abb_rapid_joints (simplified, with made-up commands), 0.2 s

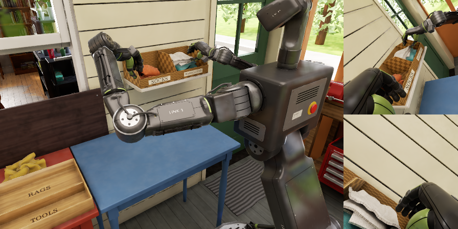R joints 67 27 -57 109 -5 -69 63, 629 -65 1221, 81 7 -58, 58 5 81, 28, tips 15 25 124, 21 68 125, 4 69 126, -12 69 122, -28 71 109. L joints 68 75 -30 91 123 -81 -36, 446 352 1248, 21 -32 -92, -50 78 -38, 28, tips 15 -25 124, 21 -68 125, 4 -69 125, -12 -69 122, -28 -71 109. Torso joints 472. Base. Camera -411 733 1536, 75 -48 -46, -54 -84 -2
T_ROB_R: MoveAbsJ [66.8,27.0,-57.2,108.7,-5.3,-69.1,62.6], v10, fine, tool0;
T_ROB_R: g_MoveTo 28.4;
T_ROB_R: Set_thumb [15.4,25.0,124.3];
T_ROB_R: Set_index [20.7,68.2,125.2];
T_ROB_R: Set_middle [3.8,68.5,125.6];
T_ROB_R: Set_ring [-12.0,68.8,121.9];
T_ROB_R: Set_little [-27.8,71.0,109.1];
T_ROB_L: MoveAbsJ [67.8,75.2,-30.4,90.5,123.2,-81.2,-36.1], v10, fine, tool0;
T_ROB_L: g_MoveTo 28.4;
T_ROB_L: Set_thumb [15.3,-25.2,124.1];
T_ROB_L: Set_index [20.7,-68.2,125.4];
T_ROB_L: Set_middle [3.9,-68.9,125.1];
T_ROB_L: Set_ring [-12.3,-68.8,122.0];
T_ROB_L: Set_little [-27.5,-71.1,109.1];
Set_torso [471.7];
Set_base [0.0,0.0,0.0];

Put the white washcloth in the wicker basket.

T_ROB_R: MoveAbsJ [66.9,26.6,-57.1,107.3,-5.3,-68.0,62.6], v40, fine, tool0;
T_ROB_R: g_MoveTo 28.6;
T_ROB_R: Set_thumb [15.1,24.8,124.6];
T_ROB_R: Set_index [20.7,68.1,125.3];
T_ROB_R: Set_middle [4.0,69.1,125.4];
T_ROB_R: Set_little [-27.8,71.1,109.1];
T_ROB_L: Set_thumb [15.2,-25.3,124.1];
T_ROB_L: Set_index [20.8,-69.0,124.9];
T_ROB_L: Set_middle [3.8,-69.7,125.0];
T_ROB_L: Set_ring [-12.3,-68.9,122.0];
T_ROB_L: Set_little [-27.2,-70.5,108.7];
